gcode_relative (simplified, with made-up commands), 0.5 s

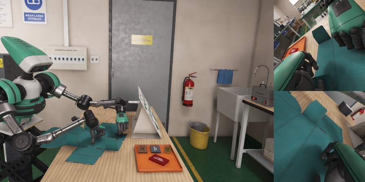R 534 -25 -1, 2 4 -100, -1 100 4, 27, tips 16 18 106, 16 76 108, 6 44 74, -10 40 66, -22 39 60. L 660 53 23, 5 -16 -99, -34 93 -16, 15, tips 17 -27 105, 17 -69 106, 6 -44 70, -10 -40 62, -21 -40 56. Base. Camera 965 -1101 546, -17 97 -20, 98 18 3

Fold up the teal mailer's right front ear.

T1 G91 G1 X0.0 Y0.0 Z0.0 A0.0 B0.0 C0.0 S29.6
T2 G91 G1 X7.5 Y64.4 Z20.6 A2.4 B1.0 C2.0 S1.2
T2 M100 (thumb) 1.9 -8.5 -1.8
T2 M100 (index) 2.2 8.3 -1.3
T2 M100 (middle) 0.0 -0.1 -4.6
T2 M100 (ring) 0.1 -0.9 -2.4
T2 M100 (little) -0.3 -1.8 -3.0
